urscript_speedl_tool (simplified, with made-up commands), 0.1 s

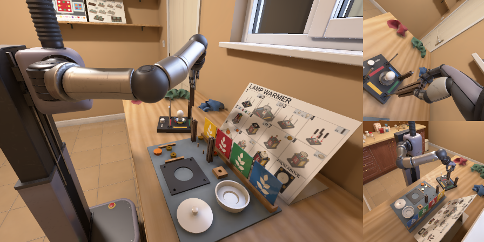R 55 206 752, 4 100 3, 2 -3 100, 15, tips 13 26 104, 20 53 105, 6 53 105, -9 36 47. Base. Camera 458, 1 47 88, 100 -2 0

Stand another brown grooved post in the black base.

speedl(in_tool([0.005, -0.003, 0.024, 0.00, 0.00, 0.00]), a=5)
rq_move(255)
set_thumb([0.000, 0.000, 0.000])
set_index([0.000, 0.000, 0.000])
set_middle([0.000, 0.000, 0.000])
set_ring([0.000, 0.000, 0.000])
set_base([0.000, 0.000, 0.00])
